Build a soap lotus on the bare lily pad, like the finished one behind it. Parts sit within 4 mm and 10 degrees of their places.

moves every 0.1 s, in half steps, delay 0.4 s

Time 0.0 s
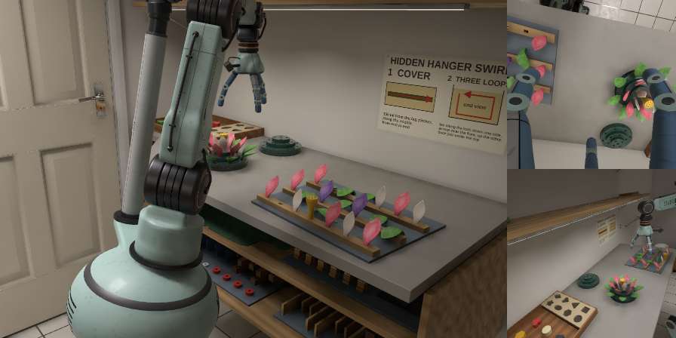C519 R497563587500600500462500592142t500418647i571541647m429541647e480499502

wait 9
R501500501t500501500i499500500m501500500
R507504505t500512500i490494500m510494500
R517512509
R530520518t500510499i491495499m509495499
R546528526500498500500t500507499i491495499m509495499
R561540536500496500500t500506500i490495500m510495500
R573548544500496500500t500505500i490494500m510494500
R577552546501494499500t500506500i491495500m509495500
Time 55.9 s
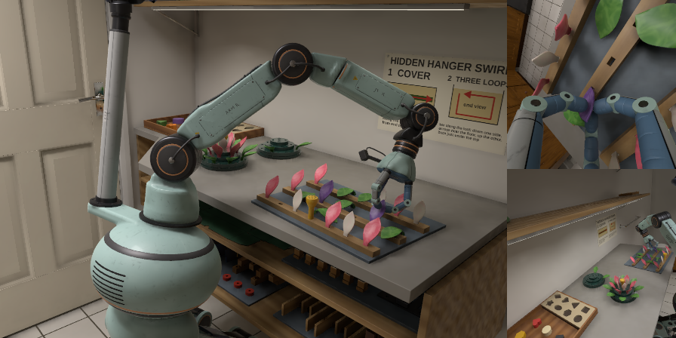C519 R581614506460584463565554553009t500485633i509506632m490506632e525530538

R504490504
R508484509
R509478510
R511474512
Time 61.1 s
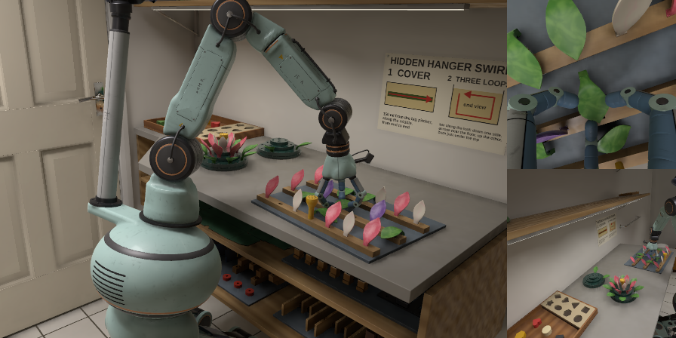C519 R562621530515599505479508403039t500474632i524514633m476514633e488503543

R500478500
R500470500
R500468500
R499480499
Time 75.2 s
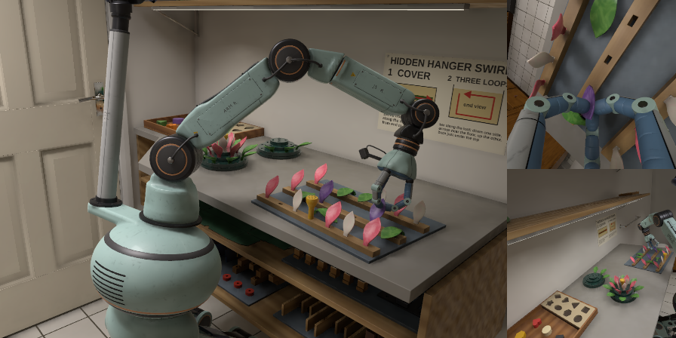C519 R581613506464589471570546555004t500489633i508506632m493505632e523527536

hold
hold
R499488501i498497498m502495497
R496476504499500501500
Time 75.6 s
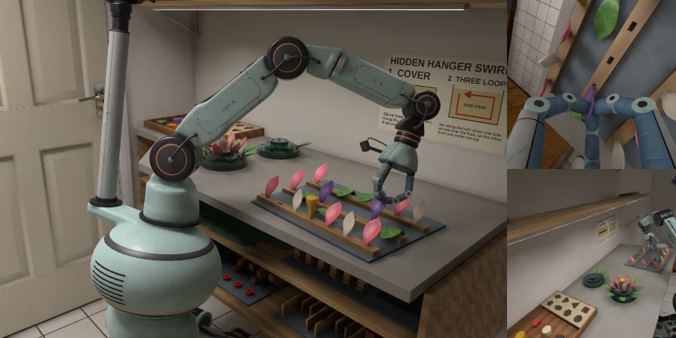C519 R581608506464589471570546555004t500489633i508505632m493505632e522526536

R488478516497502503500
R479488536496504504500
R468494554493506507500
R464498561491506508500
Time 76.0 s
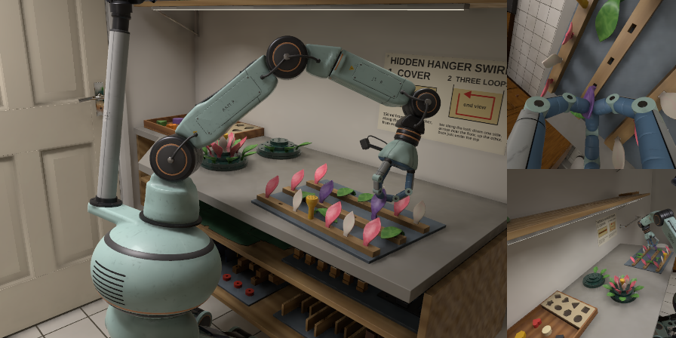C519 R581606507464589471570546555004t500489633i508505632m493505632e522526536

R470506544494506508500
R482512522
R494518503
R499518496
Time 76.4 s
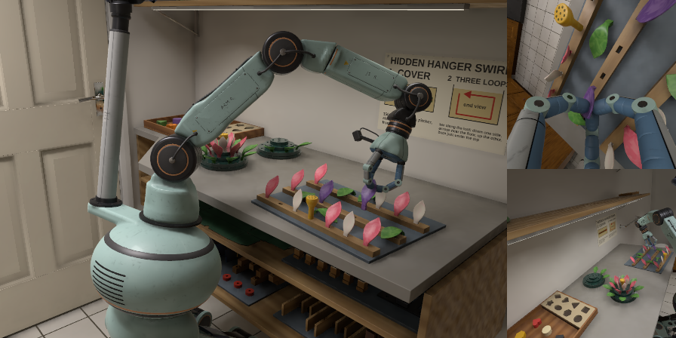C519 R576603515459586468570551550004t500489633i508505632m493505632e519523540

R500510494t500505496i499497499m502494497
hold
R500500500
hold
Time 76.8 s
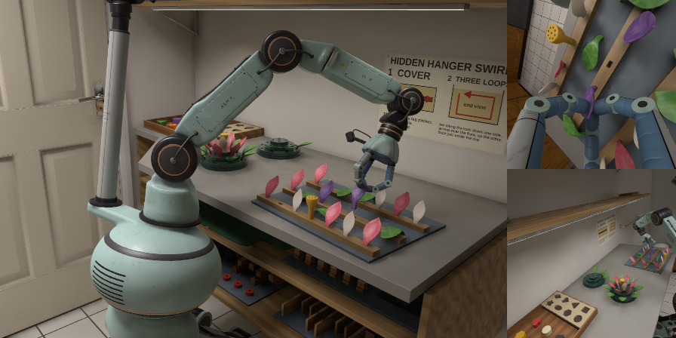C519 R572606520456584468569554548004t500489633i508505632m493505632e518523543

hold
R500504497
R502508496501502499500
R502510496501504499500
R502510496
R502510496
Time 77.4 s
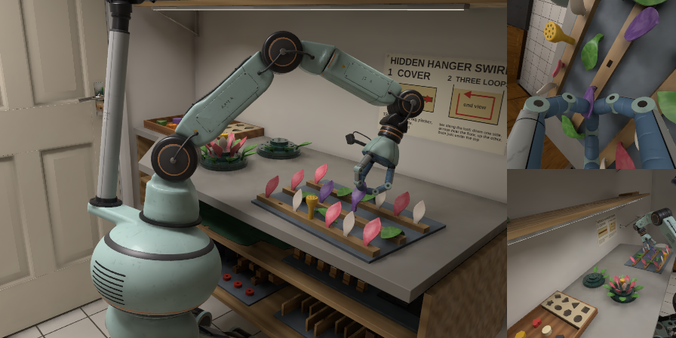C519 R572607519456584468569554548004t500489633i508505632m493505632e518523543

R500508497
R500506497
R500506497
R500508497
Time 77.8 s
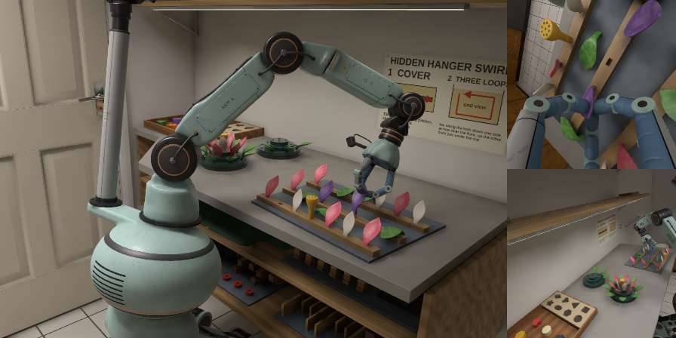C519 R572609518456585469570553547004t500489633i508505632m493505632e519524542

R500510500
R499510501
R499510501
R500510500
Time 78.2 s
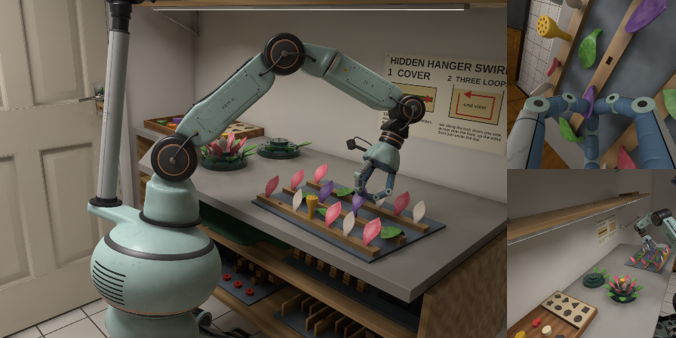C519 R573611518456585469570553547004t500489633i508505632m493505632e520524542

R500510500
R500508500
R500500500
hold
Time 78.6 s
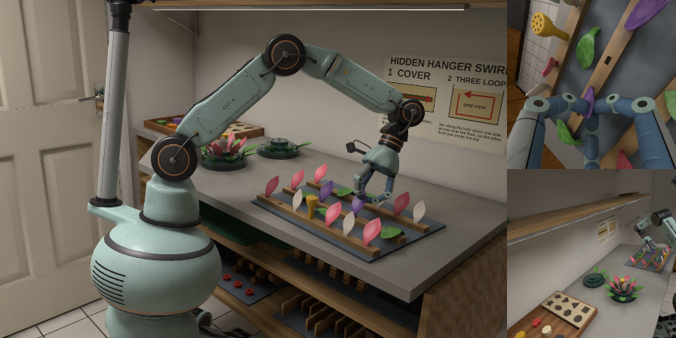C519 R572613518456585469570553547004t500489633i508505632m493505632e520525542

hold
hold
hold
hold
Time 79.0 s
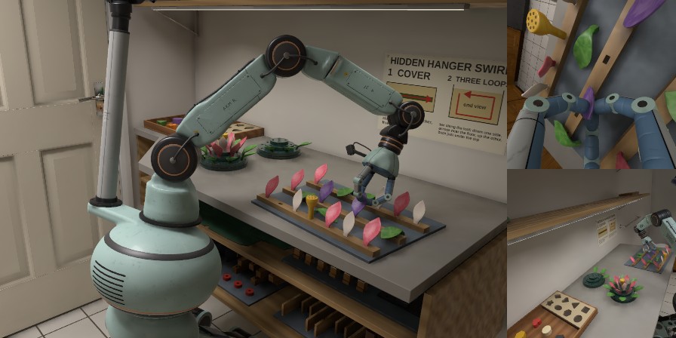C519 R572614518456584469570553547004t500488632i508505632m493505632e521525542

Rt500505497i500497499m501496498
Rt500502499i500499500m500498500
R500498500t500499500i501501500m499500500
Rt500497500i503502500m497502500
Rt500497500
hold
Rt500500499m497501500
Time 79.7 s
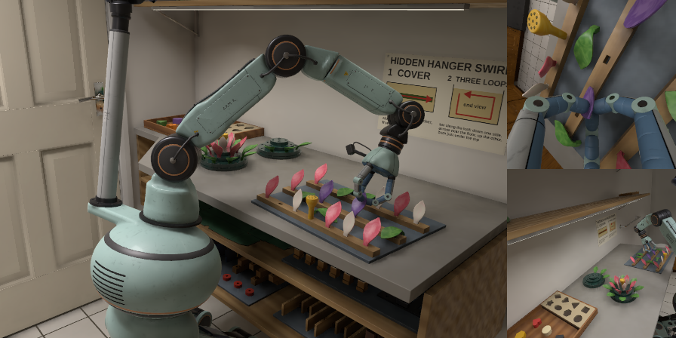C519 R572614518456585469570553547004t500488633i508505632m493505633e520525542

Rt500501500i501500500
R499500499
R500496500
R503492503
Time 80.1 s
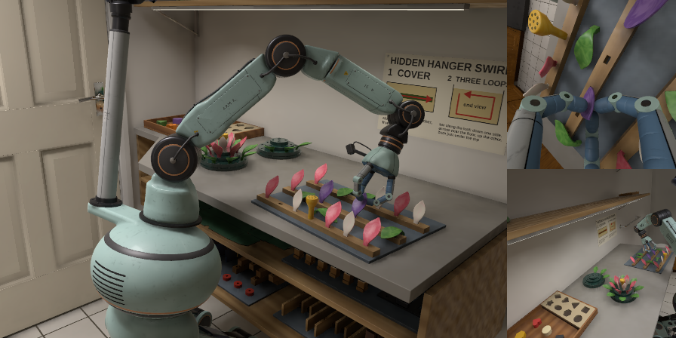C519 R572614518456585469570553547010t500485633i511507632m490507632e520525542

R505488506
R510482507
R512478508
R512476510
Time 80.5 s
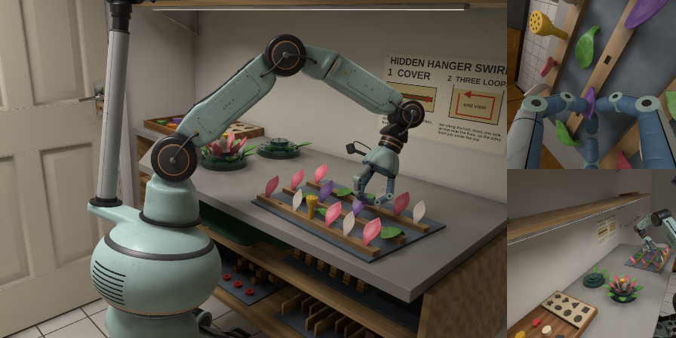C519 R572613518456585469570553547011t500486633i512507632m488507632e520525542

R506476519
R497476527t500495500i505503500m496502500
R481478547t500494500i506503500m495503500
R462484568501498499500t500495500
